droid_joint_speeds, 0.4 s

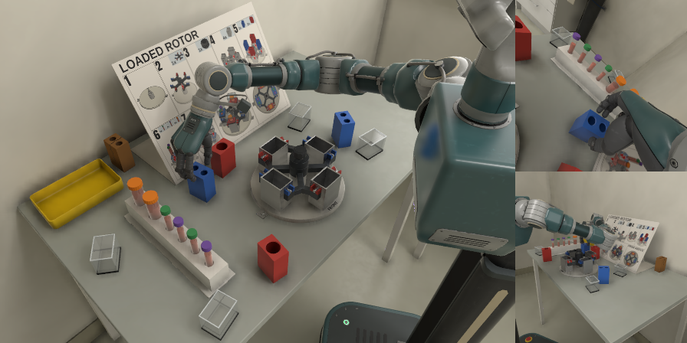R joints 58 43 -53 90 87 -71 -34, 575 -114 876, 0 0 -100, 36 93 0, 47, tips 15 15 125, 24 78 126, 6 76 125, -10 40 66, -21 39 60. Torso joints 640. Base. Camera 263 551 1583, 17 -69 -71, -97 -23 -1

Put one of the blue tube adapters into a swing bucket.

[-0.03, 0.00, 0.00, -0.01, -0.01, 0.03, -0.02, 0.67, 0.000, 0.014, 0.000, 0.000, -0.021, 0.000, 0.000, -0.012, 0.000, 0.000, 0.000, 0.000, 0.000, 0.000, 0.000, 0.000, 0.000, 0.000, 0.000]
